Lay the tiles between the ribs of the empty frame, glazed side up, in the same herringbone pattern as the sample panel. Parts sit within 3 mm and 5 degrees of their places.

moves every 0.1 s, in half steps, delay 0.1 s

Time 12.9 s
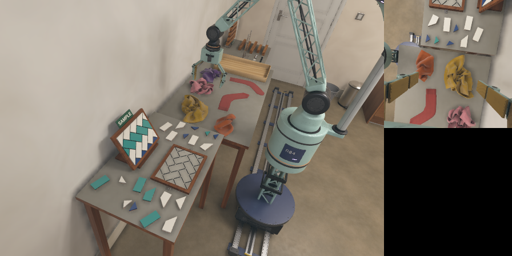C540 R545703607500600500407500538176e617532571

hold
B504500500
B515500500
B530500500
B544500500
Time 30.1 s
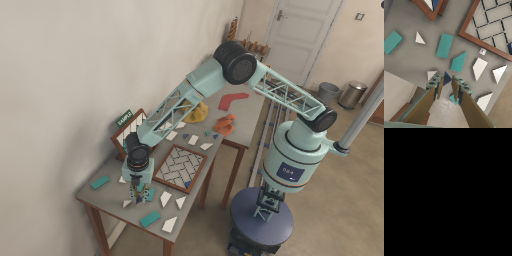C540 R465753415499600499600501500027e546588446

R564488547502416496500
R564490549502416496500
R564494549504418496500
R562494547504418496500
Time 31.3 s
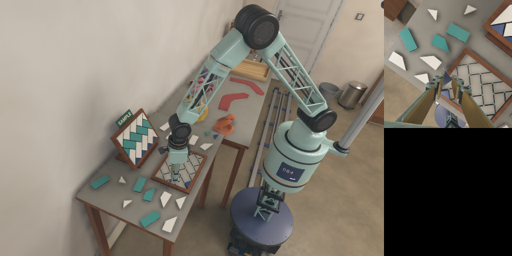C540 R504750444499600499480501598027e561563462

R560508547502420498500
R562510545502422498500
R560518543502424498500
R554522542502428498500
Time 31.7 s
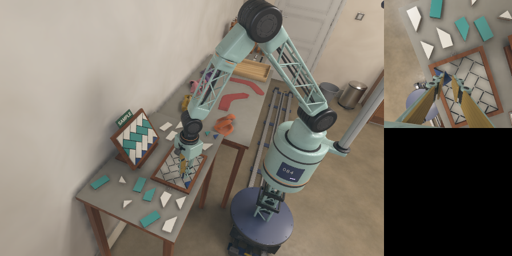C540 R516751454499600499430500572027e563559467

R540524532502446498500
R526522520502468498500
R512514508502486498500
R504506502
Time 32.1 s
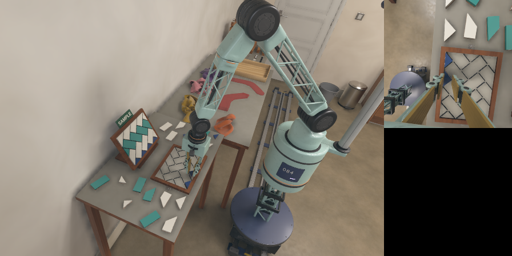C540 R525756461499600499408500539027e562559470

hold
hold
R500510500
R500520500
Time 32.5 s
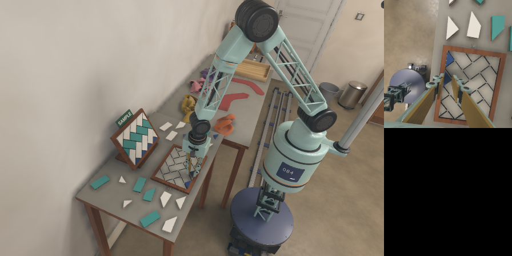C540 R525757461500600500407500538027e562560469

R498522500
R500514500
hold
hold
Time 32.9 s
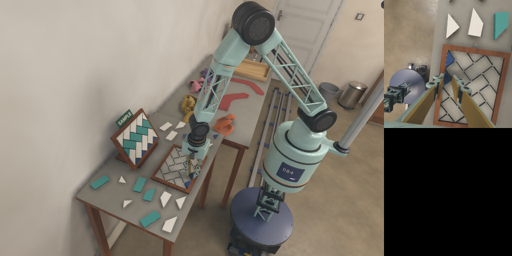C540 R525760461501600500407501538027e559563469

R500500500
hold
hold
hold
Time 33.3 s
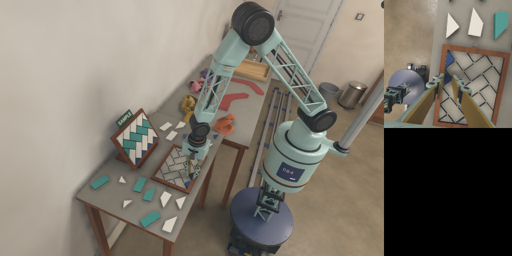C540 R525761461500600500407500538027e559563469

R500500500500500500510
R500500500500500500508
hold
hold
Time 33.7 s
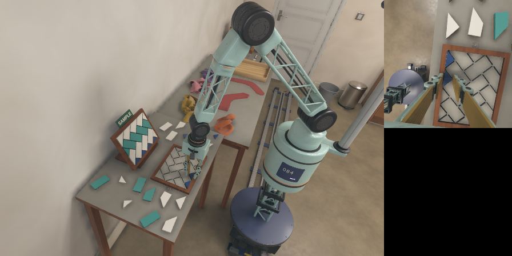C540 R525761461500600500407500538036e559563469

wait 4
R500484500
R500470504500500500503
R498462520
R494468542500502500500
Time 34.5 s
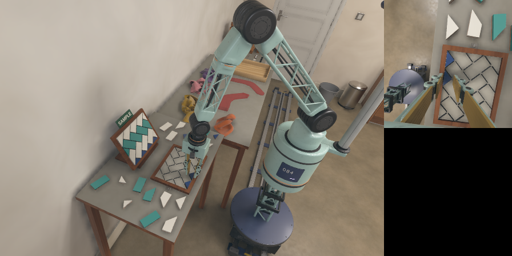C540 R525758461500600500407500538035e561561470

R489476580500506498500
R485478610500508500500
R481486628500508500500
R483490630502510500500
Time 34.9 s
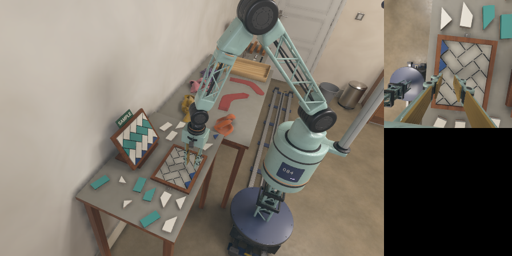C540 R523752476500600499409500541038e563556482

R481496630502510500500
R481500630504510500500
R483504630504508500500
R483506630504508500500
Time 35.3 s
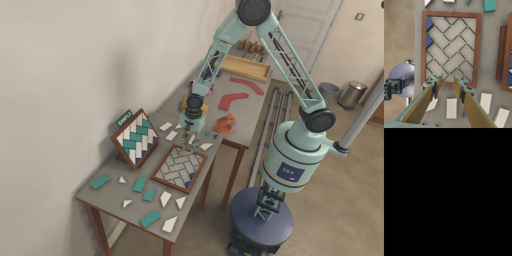C540 R520750503500600498412501547038e563556502

R483510630504510500500
R483514628504510500500
R485522616506508500500
R487526600506506500500
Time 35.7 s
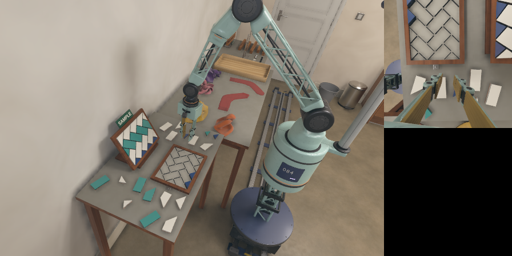C540 R516752529500600498415501552038e562559521

R491528566504504500500
R494524538504502502500
R500516514
hold
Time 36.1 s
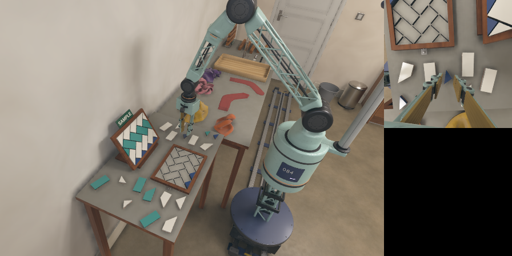C540 R514757544501600498416502555038e559565532

hold
hold
R500516500502502500500
R500528500
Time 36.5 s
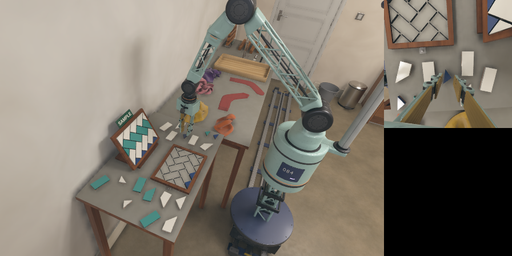C540 R514758545500600500416500555038e559565531

R498530500
R500520500
hold
hold
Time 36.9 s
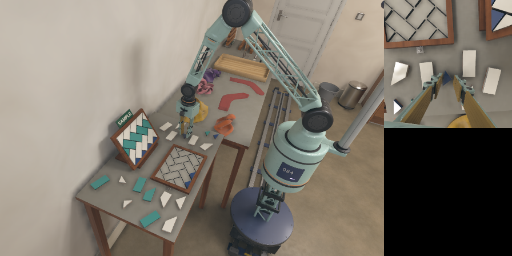C540 R514763545500600500417500556038e556569532

hold
R500500500500500500485
hold
hold
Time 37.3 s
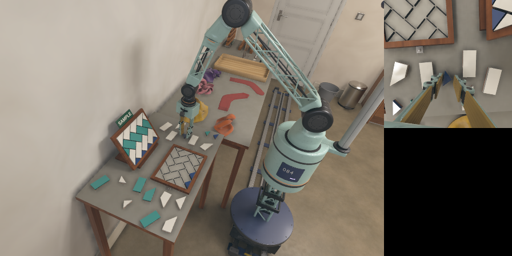C540 R514763545500600500417500556038e556569532

hold
hold
hold
R500482500500500500493
R500464498500500500504
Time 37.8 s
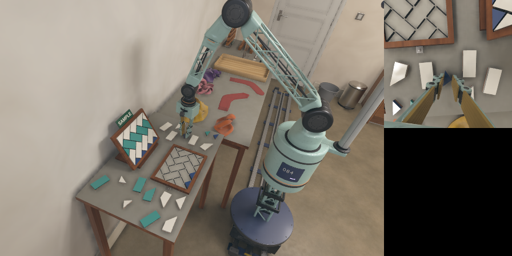C540 R514764545500600500417500556027e556569532

R504452484
R508456466500498498500
R517460428500494498500
R527464396500490498500
